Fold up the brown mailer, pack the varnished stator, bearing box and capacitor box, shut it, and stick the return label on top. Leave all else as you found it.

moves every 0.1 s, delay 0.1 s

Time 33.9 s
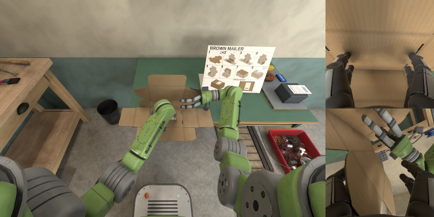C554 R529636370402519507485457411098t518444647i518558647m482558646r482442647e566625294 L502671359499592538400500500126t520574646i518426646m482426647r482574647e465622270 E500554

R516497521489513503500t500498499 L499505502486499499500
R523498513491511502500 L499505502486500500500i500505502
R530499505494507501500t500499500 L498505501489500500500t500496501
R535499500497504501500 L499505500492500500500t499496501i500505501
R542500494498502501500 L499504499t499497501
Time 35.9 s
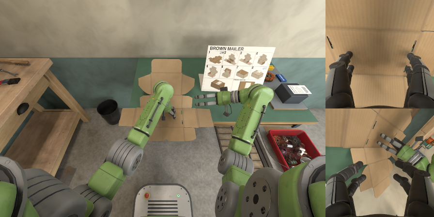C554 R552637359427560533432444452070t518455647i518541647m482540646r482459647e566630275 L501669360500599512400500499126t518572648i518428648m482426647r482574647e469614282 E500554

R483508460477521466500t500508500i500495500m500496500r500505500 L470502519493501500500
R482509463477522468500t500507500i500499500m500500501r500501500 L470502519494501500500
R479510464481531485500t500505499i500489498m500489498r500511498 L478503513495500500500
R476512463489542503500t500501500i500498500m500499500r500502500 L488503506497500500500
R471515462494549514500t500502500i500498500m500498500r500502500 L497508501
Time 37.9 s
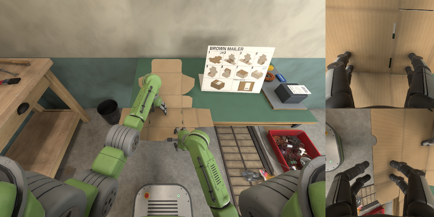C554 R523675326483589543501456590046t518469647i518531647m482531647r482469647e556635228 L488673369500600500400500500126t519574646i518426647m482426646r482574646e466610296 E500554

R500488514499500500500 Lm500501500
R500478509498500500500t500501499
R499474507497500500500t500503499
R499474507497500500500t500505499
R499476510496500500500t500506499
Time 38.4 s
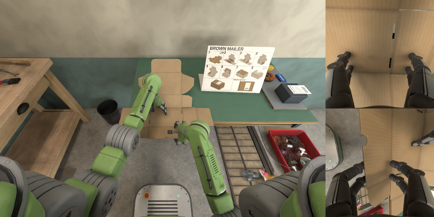C554 R524667331483590540500459591050t518465647i518531647m482531647r482469647e553634236 L488673370500600500400500500126t519574646i518426646m482426646r482574647e466610296 E500554

R499477514495500500500t500506499 Lt499498501
R499479517493500500500t500506499 Lm500501501
R499482520491500500500t501506499
R499485522490501501500t501506499
R500487524490501501500
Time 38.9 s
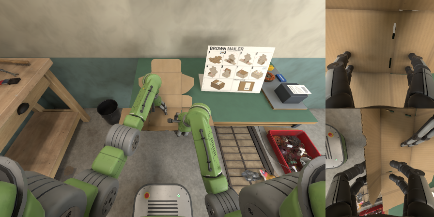C554 R523658338483594530500469595048t519468647i518531647m482531647r482468647e549629253 L488673370500600500400500499126t518574647i518426646m482426647r482574647e466610296 E500554

R500491525490500500500
R500494526491500499500t500505499 Lt500497502
R499497526493500499500
R499500526494500499500 Lt500497501
R500504525495501499500t499505499r500502500 Li500502501
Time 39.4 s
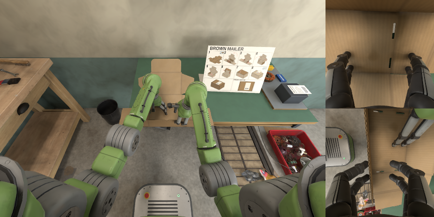C554 R524655350484598515500485599046t519469647i518531647m482531647r482467647e546621272 L488673369500600500400500499126t518574647i518426646m482426647r482574647e466610295 E500554

R500506525496501499500t499504499 Lm500502501
R500511524497501499500e497490525 Le500504499
R500514522497500499500r500504499e497493523
R500510514t500502499
R500502503
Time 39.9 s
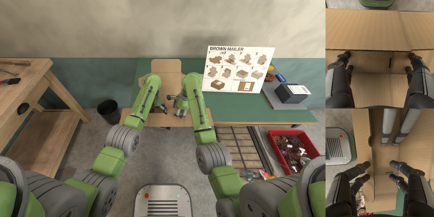C554 R524660361486599508501493600043t518472646i518531647m482531647r482466647e544617283 L488673369500600500400500499126t519574647i518426647m482426647r482574647e466611295 E500554

R500492488503500500500t500498501r500506499
R500486476505500501500t500497501r500507499 Lt499498501
R499486467506500502500t501497501r500506499 L499507497500501500500t499498500m500503500
R499490465506499502500 L499507497501501500500
R499491471505499501500t500499500 L499506497503501500500
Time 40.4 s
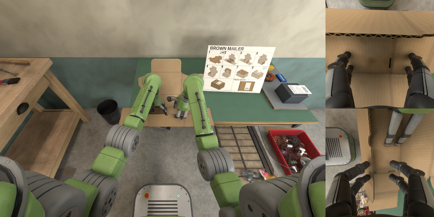C554 R524656353484598514501486599046t519469646i518531647m482531647r482470646e546619271 L488673369500600501400500499126t518574646i518426647m482426646r482574647e466611295 E500554

R500489480504500501500 L499506496504501500500i500503501
R499481489r500502500 L499505496505501500500m500502501
R500474495500500501500r500501500 L500505496505501500500m500500501
R502478498499501505500r500500501 L499505496505501500500m500499500
R507489500498502511500r500498501 L499505496505501500500t500498502m500498500r500501500
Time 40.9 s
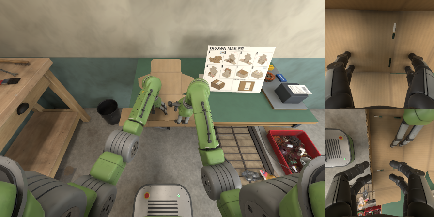C554 R524647346482597519501481598047t518469646i518531647m482531647r482472646e547617265 L488672369500600508400500499126t518574646i518425646m482427647r482573647e465614289 E500554

R517499500496504517500 L500505496505501500500
R526502502496504520500r500498500 L500505496505501500500
R536506503496505521500 Li500504501
R545509504497505520500 L499505497
R554514505497505520500e523502510
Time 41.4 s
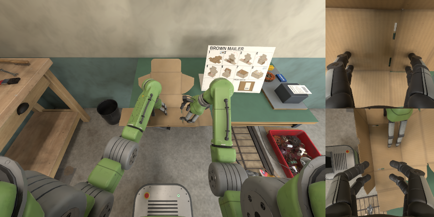C554 R535647347454588515513490599046t518469646i518531647m482531647r482469647e554616266 L488672369500599515400500500126t518574647i518426646m482426647r482574647e465617286 E500554

R559519505497505520500e527502517
R553519505497504517500e527501518 Lt500497500
R541516504498503512500e523500516
R523510502499502506500e514501510 Lt501497500i500504502
hold
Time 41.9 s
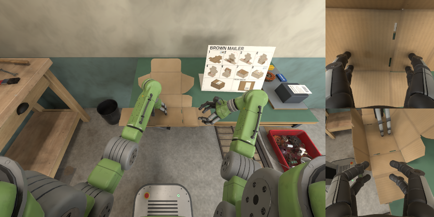C554 R560654349431571515521500598046t518469646i518531647m482531647r482469647e566615273 L488671368500599515400500500126t518574646i518426646m482426647r482574647e464616285 E500554

R499500499
Li500504502
Lt500497502
hold
hold
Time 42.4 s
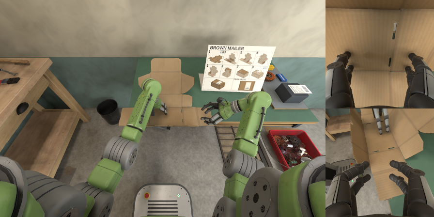C554 R561654350431571516522500598046t518469646i518531647m482531647r482469647e566616273 L488671368500599515400500500126t518574646i518426646m482426647r482574647e464616286 E500554

R499500500 Li500504502
hold
Lt501497501
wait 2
Rt500497501i500503501m500503501r500497501
Rt500480502i500520502m500520502r500480502
Rt500456497i500545497m500545497r500455497
Rt500442484i500556487m500556487r500444487 Li500505501
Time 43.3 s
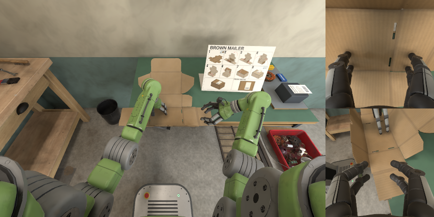C554 R560655350431571515522500598071t518456648i518543649m482543649r482457649e566616273 L488671368500599515400500500126t519574647i518426647m482426647r482574647e464616286 E500554

Rt500453479i500549481m500549481r500451481
Ri500531483m500531483r500469483
Rt500490492
hold
Rt500494494 Li500505502
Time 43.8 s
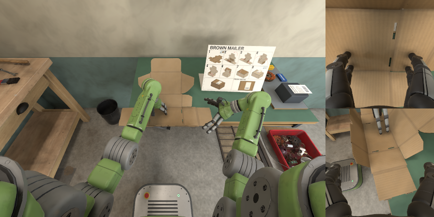C554 R560655350431571515522500598126t518403631i518601629m482602629r482398629e566616273 L488671368500599515400500500126t519574646i518426646m482426647r482574647e464616286 E500554

Rt500498497
R498500500t500499499
R494504501 Lt500496502
R488510502500499500500
R486514502500499501500
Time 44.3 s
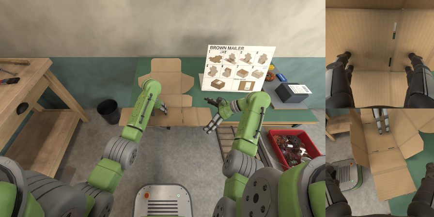C554 R559656350431571515522500598126t518399627i518602629m482602629r482398629e565617273 L488671368500599515400500500126t518574647i518426646m482426647r482574647e464616286 E500554

R487515504501500503500 Lt500496501i500505503
R489519505502500506500
R490522506502500509500
R493519508502500510500
R494512512502500509500
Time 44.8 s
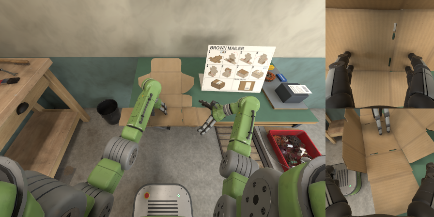C554 R553665353424563516520500598126t518399627i518602629m482602629r482398629e566621275 L488671368500599515400500500126t518574647i518426647m482426647r482574647e465616286 E500554

R495506520502500506500
R496502528
R496499533501501500500 Li500506501
R496498534500502499500
R493499532500503499500 Lt501496501
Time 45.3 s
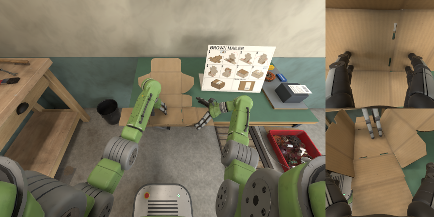C554 R551668366420557516520500598126t518399627i518602629m482602629r482398629e570619288 L488671368500599515400500500126t518574646i518426647m482426647r482574647e464616285 E500554

R491499531501504499500
R490499524
R491499515
R494499504500498500500
R496500495500493500500t501501501
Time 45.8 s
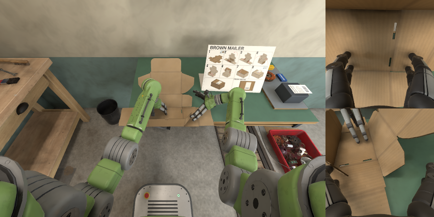C554 R547668378420557519523500597126t518398627i518602629m482602629r482398629e570616296 L488671368500599515400500500126t519574646i518426646m482426647r482574647e464616285 E500554

R498499488500491499500 Lt500496502
R497500484500490499500 Li500506503
R497499481500491500500 Lt500495502
R497499478500492500500t500501500
R497499470500495500500
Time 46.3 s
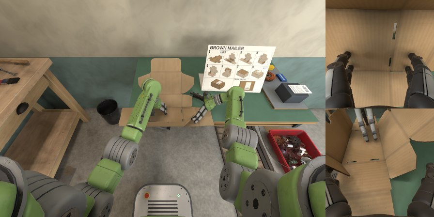C554 R546667371418558506507499600126t519399627i518602629m482602629r482398629e570614296 L488671368500599515400500500126t518574647i518426647m482426647r482574647e464616285 E500554

R496500462500497500500
R495501458t500499500
R493503458i500496503e489512465
R491500463e489511469
R488498467i500497502 Li500506502
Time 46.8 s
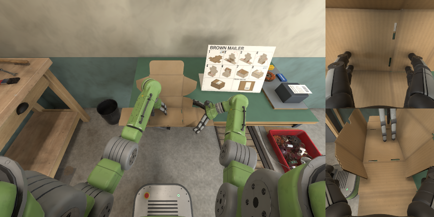C554 R544668352419558505505499600126t519399627i518603628m482602629r482398629e564621278 L488672368500599515400500500126t518574646i518426647m482426647r482574647e464616286 E500554

R486498475499499501500
R486499485499500502500
R488500495500502505500 Lt501496502
R490501503500504507500i500501500
R491502510501505508500i500501499
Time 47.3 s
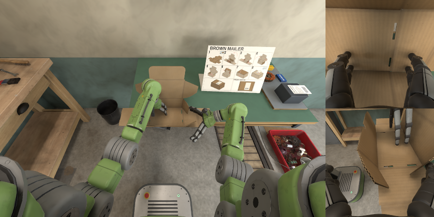C554 R539668344416554506507499600126t519399627i518601630m482602629r482398629e561624270 L488672368500599515400500500126t518574647i518426647m482426647r482574647e464617286 E500554

R491502514501505508500 Li500506502
R492501517501505507500
R494501518501505507500
R495500522501504505500
R496500525i500501499
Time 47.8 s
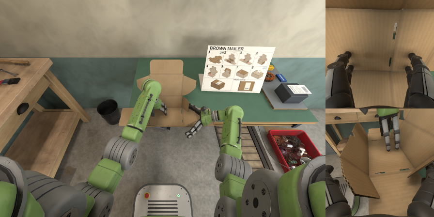C554 R535668352411543514516500599126t519399627i518601629m482602629r482398629e562625275 L488672368500599515400500501126t518574647i518426647m482426647r482574647e464617286 E500554

R497499528500499499500i500502499 Lt501496501
R497500528500497497500
R496499521500495496500i500502499
R494498510500493495500t499501500
R493498503500491493500i500499500
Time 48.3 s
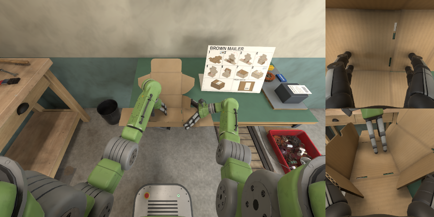C554 R533668364411544510511500599126t519398627i518604628m482602629r482398629e565620288 L488672368500599515400500501126t519574646i518426647m482426647r482574647e464617285 E500554

R493499500500491492500
R496499497499493491500
R500499493500497490500
R504499490500499490500 Lt500496502
R506499489500500491500 Li500505502
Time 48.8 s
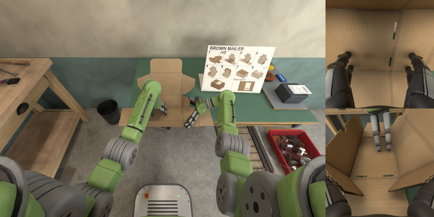C554 R533668363417556500500500600126t518400627i518601629m482602629r482398629e563618289 L488672368500599515400500500126t519574646i518426647m482426647r482574647e464617285 E500554

R504500492t501500500
Lt500496501
Rt501499500i500502498
Ri500503498
R499499500500500499500t500504506i500496505m500496504r500504504
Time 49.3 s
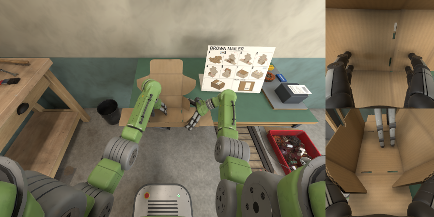C554 R534669361421561500500500600126t519399627i518601630m482602629r482398629e563619287 L488672368500599515400500500126t519574646i518426647m482426647r482574647e464617285 E500554

Rt500514513i500491508m500487510r500512510
R499500499t499520515i500488509r500513510
Rt499521513i500490506m500487508r500513509
Rt498521511i500495502m500489506r500509505 Lt500496502
Rt499514507m500490505r500508504
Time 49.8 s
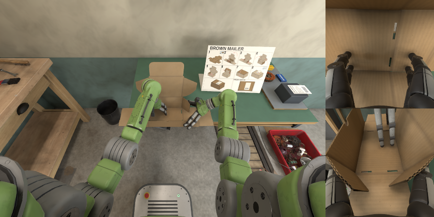C554 R535669361421562501501500600126t518419643i518591639m482588640r482412640e562619287 L487672368500599515400500500126t519574646i518426647m482426647r482574647e464617285 E500554

Rt500507503i501499499m500491504r500507503
Ri502499499m500492503r500507503
Rt500505502i502500499m500493502r500507502
Li500504502
hold
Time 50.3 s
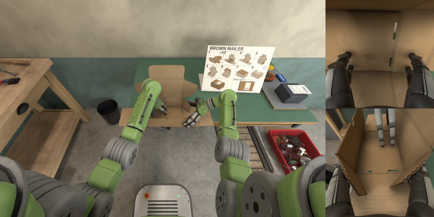C554 R535668361421562501501500600126t518423646i518589640m482575645r482423645e562619287 L487672368500599515400500500126t518575647i518427647m482426647r482574647e464617286 E500554

Li500504501
Lt499496501
hold
R497502500 Li500503501
R497505500
R497507500 Lt500496502
R497507500
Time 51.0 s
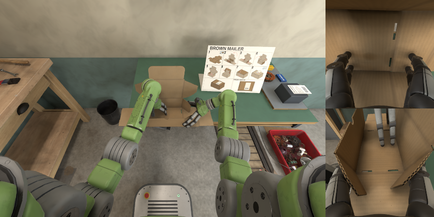C554 R535670361421562500500500600126t518423646i518588640m482573645r482425645e563619288 L488672369500599515400500500126t518574646i518426646m482426647r482574647e464617286 E500554

R498506500
R498506500i500498501m500493501r500509502 Lt501496501i500503502
Rr500510503 Lt501497501
hold
Ri500502499m500495502r500509503
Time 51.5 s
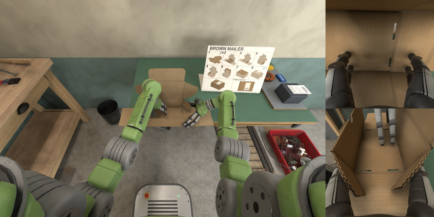C554 R535670362421562501501499600126t518422645i518585642m482572645r482425644e563619288 L488672369500599515400500500126t518574647i518426647m482426647r482574647e464617286 E500554

hold
Ri501503498r500508503 Li500503501
R498505499i500499500
Ri500498501
hold
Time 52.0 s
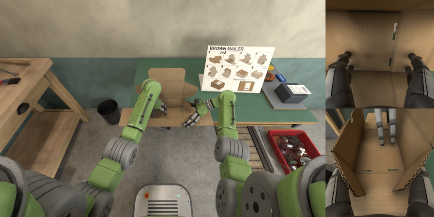C554 R535670362421562501500499600126t518422645i518586642m482573645r482425644e563619288 L488672369500599515400500500126t518574647i518426647m482426647r482574647e464617286 E500554

Ri500502499
Rt500497499 Lt501498501
Rt500487493i500505497
Rt500484490i500505497
R498505499t500484488i500505497r500509503 Li500503501
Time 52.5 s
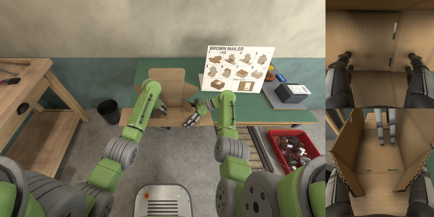C554 R535670362422562501501499600126t518411639i518589640m482572645r482424644e563619288 L488672369500599515400500500126t518574647i518426647m482426647r482574647e465617286 E500554

Ri500502498 Li500503500
Rt501500499i500499501 Lt501498500
Rt501513508i500495503
hold
hold
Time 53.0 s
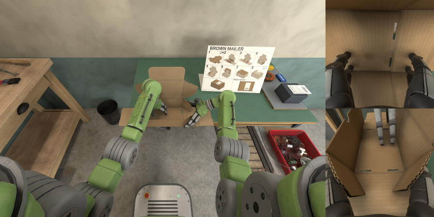C554 R535670362422562501501499600126t519413639i518587641m482572645r482424644e563619288 L488672369500599515400500500126t519575646i518426646m482426647r482574647e465617286 E500554

Li500503502
hold
hold
Lt500500501i500500501
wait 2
Lt500499500
hold
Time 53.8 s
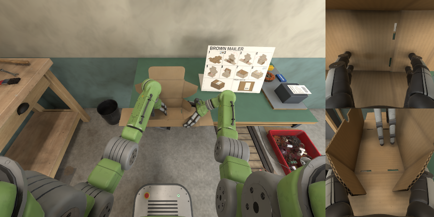C554 R535670362422562501501499600126t519415640i518586641m482572645r482424644e563619288 L488672369500599515400500500126t518575646i518426647m482426647r482574647e465617286 E500554

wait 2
Li500500499
hold
L499503498
L499497498i500501500
L499491498500500499500
L496487498500498497500
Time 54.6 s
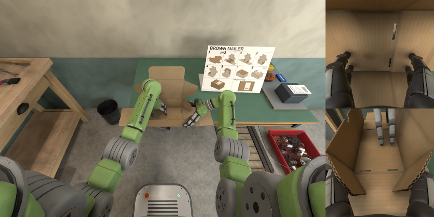C554 R535670361422562501501499600126t519415640i518586642m482572645r482424644e563619288 L487671368500599515400500500126t518574647i518426646m482426647r482574647e464616285 E500554

L489487497499496495500
L473490492497494493500
L460493488496493491500
L451494485496492490500
L450494486494489489500
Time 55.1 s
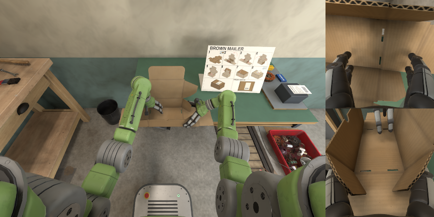C554 R535670361422562501501499600126t519415640i518586641m482572645r482424644e563619288 L476666364510599512401511491126t518574647i518426646m482426647r482574647e456616281 E500554

L453492490490482485500
L457491494486475481500
L459490495483471479500
L462491495483471479500
L470493495483471479500
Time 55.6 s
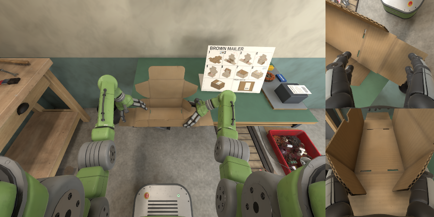C554 R535670361422562501501499600126t519415640i518586641m482572645r482424644e563619288 L454661360537593501419533451126t518574647i518426646m482426647r482574647e443608284 E500554

L479497494483471479500
L489502493480469479500e481497502
L497508492478467479500e486509497
L501513490477466478500e489517491
L502516490477467478500
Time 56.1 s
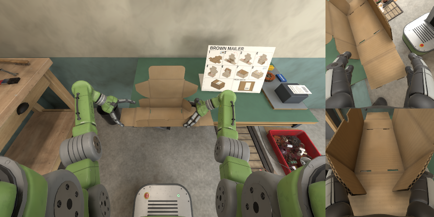C554 R535670361422562501501499600126t519415640i518586641m482572645r482424644e563619288 L448661356568573503473529408126t518574647i518426646m482426647r482574647e435607283 E500554

L504515491477467478500
L509513494480470481500
L521509497489482489500
L530505501496494496500
L527502506
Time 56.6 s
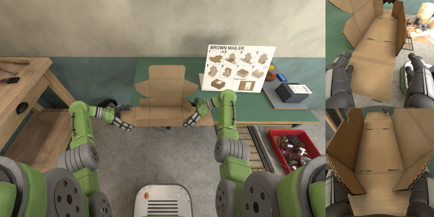C554 R535669361422562501501499600126t519415640i518587641m482572645r482424644e563619288 L455666354583553518522500402126t518574647i518426646m482426647r482574647e437611276 E500554

L517501512
L507501521
L503501527501501500500
L503500524501504500500
L505500516500509500500
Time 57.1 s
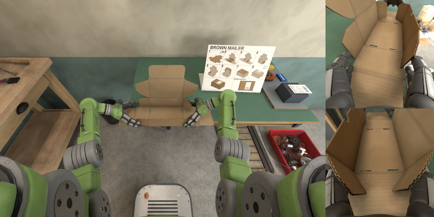C554 R535669362422562501501499600126t519415640i518587641m482572645r482424644e563619288 L461667363583553517520499402126t518576646i518426646m482426647r482574647e436611286 E500554

Ri500495503 L509500509500514501500
L510499504500515501500t500497501
L507498496
Ri500495503 L503499490500503500500
Rt500501500i500494503 L501500485t500497502
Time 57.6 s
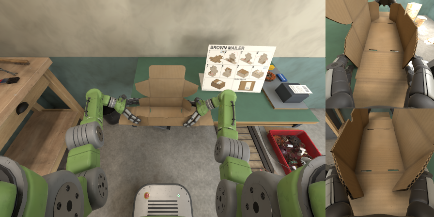C554 R535669361422562502501499600126t519416641i518585642m482572645r482424644e563619287 L465667364585553501501499400126t518575646i518426646m482426647r482574647e435607294 E500554

Rt500503502i500494503 L500500487i500500501
L500500492t500498501
Lt500500499
Lt500501499i500502501
Lt500502499
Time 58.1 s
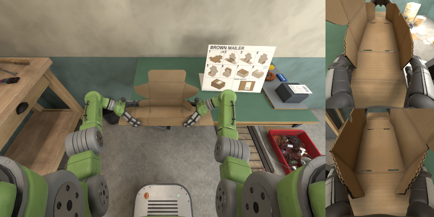C554 R535669361422562501501499600126t519419642i518581644m482573645r482425644e563619287 L465666360585553501501499400126t518572647i518424646m482426647r482574647e435608291 E500554

Li500503501
hold
L501501500
hold
hold
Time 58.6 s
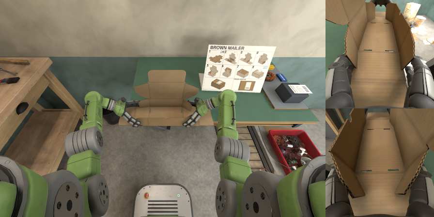C554 R535669361422562501501499600126t519419642i518581644m482573645r482425644e563619287 L465667361585553500501499400126t518574647i518426647m482426647r482574647e435608292 E500554

hold
Rt500492495i500508495m500505499r500500501
Rt500487491i500513492r500500501
Rt500487490i500514491m500505499r500501500
Rt500494495i500504498m500505499r500502500
Rt500505503i500497502m500506498
Rt500511508i500493505
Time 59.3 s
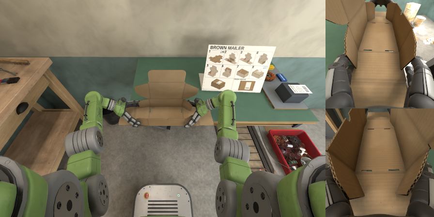C554 R535670361422562501500499600126t519405633i518594637m482580643r482423643e563619287 L465667361585553500501499400126t518574646i518426647m482426647r482574647e435608292 E500554

Rt500512508i500493504m500497501
hold
Li500501500
hold
Li500501500
